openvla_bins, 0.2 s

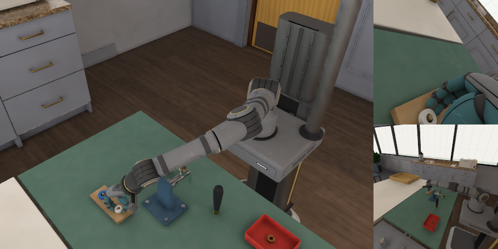R -214 260 1055, 0 77 64, -94 -22 26, 25, tips 13 20 104, 20 58 105, 6 57 105. Base. Camera 899, 0 -77 -64

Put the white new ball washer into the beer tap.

128 128 128 128 128 128 54 128 130 128 128 126 128 128 126 128 128 128 128
